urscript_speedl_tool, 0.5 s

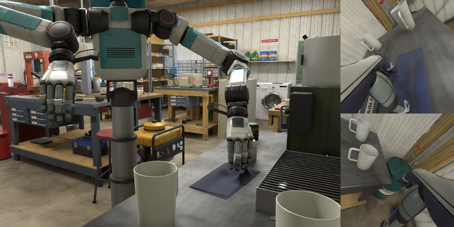R -255 109 666, 0 100 0, 21 0 -98, 93, tips 15 -10 122, 21 103 119, 4 105 123, -13 105 119, -28 101 98. L 187 281 792, -1 100 0, 15 0 99, 70, tips 15 -5 122, 21 -90 123, 4 -90 123, -13 -90 120, -27 -90 104. Camera 331, 0 16 99, 100 1 0

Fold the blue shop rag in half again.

speedl(in_tool([0.000, 0.000, 0.000, 0.00, 0.00, 0.00]), a=5) # right
rq_move(0) # right
set_thumb([0.000, 0.000, 0.000]) # right
set_index([0.000, 0.000, 0.000]) # right
set_middle([0.000, 0.000, 0.000]) # right
set_ring([0.000, 0.000, 0.000]) # right
set_little([0.000, 0.000, 0.000]) # right
speedl(in_tool([0.002, 0.008, 0.056, 0.01, -0.03, 0.16]), a=5) # left
rq_move(63) # left
set_thumb([0.000, 0.000, 0.000]) # left
set_index([0.000, 0.000, 0.000]) # left
set_middle([0.000, 0.000, 0.000]) # left
set_ring([0.000, 0.000, 0.000]) # left
set_little([0.000, 0.000, 0.000]) # left
